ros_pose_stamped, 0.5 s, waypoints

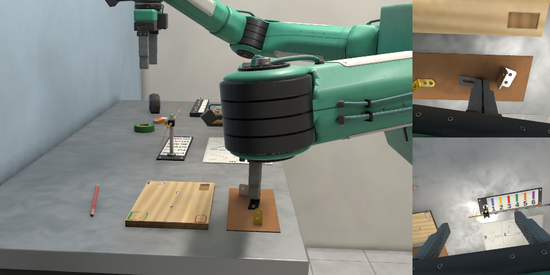R 669 -219 240, 0 0 -100, 0 -100 0, 110. L 416 83 24, 0 0 -100, -15 -99 0, 1. Camera 449 1042 349, 6 -97 -23, -100 -7 1
right_pose: {position: {x: 0.6686, y: -0.2187, z: 0.2398}, orientation: {x: 1.000, y: 0.000, z: -0.001, w: 0.000}}
right_gripper: {position: 0.1100}
left_pose: {position: {x: 0.4158, y: 0.0832, z: 0.0239}, orientation: {x: 0.997, y: -0.073, z: 0.001, w: 0.002}}
left_gripper: {position: 0.0009}

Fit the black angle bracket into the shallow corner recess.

right_pose: {position: {x: 0.6684, y: -0.2185, z: 0.2400}, orientation: {x: 1.000, y: 0.000, z: 0.000, w: 0.000}}
left_pose: {position: {x: 0.4236, y: 0.0780, z: 0.0649}, orientation: {x: 0.998, y: -0.061, z: 0.004, w: 0.001}}
left_gripper: {position: 0.0000}
